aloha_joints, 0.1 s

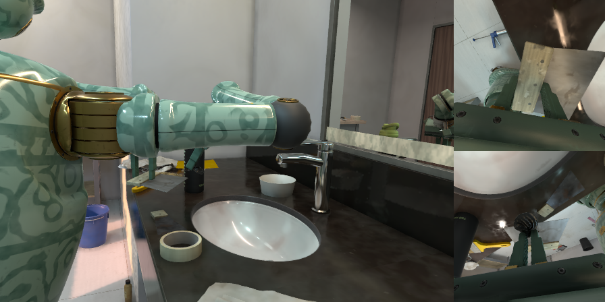R joints 100 76 -82 111 143 -95 -25, 450 -299 144, 3 47 -88, -100 4 -1, 7. L joints 110 -18 -96 65 134 -104 106, 448 -159 107, 1 1 -100, -13 -99 -1, 41. Torso joints 260. Camera -408 -507 347, 98 12 -18, 13 -99 2
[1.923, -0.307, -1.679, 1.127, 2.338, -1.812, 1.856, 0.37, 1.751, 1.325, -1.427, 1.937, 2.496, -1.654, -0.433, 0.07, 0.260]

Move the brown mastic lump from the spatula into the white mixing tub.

[1.928, -0.309, -1.684, 1.106, 2.348, -1.814, 1.876, 0.28, 1.858, 1.271, -1.493, 1.785, 2.536, -1.884, -0.472, 0.08, 0.260]
